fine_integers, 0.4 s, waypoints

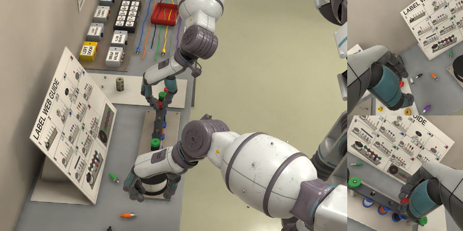R 565 -19 1005, -1 0 -100, 100 -1 -1, 8, tips 22 42 153, 33 69 154, 9 72 154. L 535 404 1075, 0 -1 -100, -100 -1 0, 44, tips 21 -26 153, 30 -90 155, 6 -90 154. Base. Camera 438 1240 2088, 5 -74 -67, -100 -8 2
56549,-1939,100496,-22217,-22072,104,774,2192,4217,15278,3315,6856,15421,877,7206,15409,53511,40415,107471,22257,-22117,69,4389,2146,-2591,15307,3004,-9024,15454,605,-9015,15445,0,0,0

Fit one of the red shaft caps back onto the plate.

56505,5684,99696,-22310,-21950,-15,0,2268,5671,14829,3167,6158,15173,807,6426,15004,53446,40393,107496,22254,-22120,98,4494,2161,-2511,15303,2999,-8967,15451,608,-9021,15441,1,-13,-5
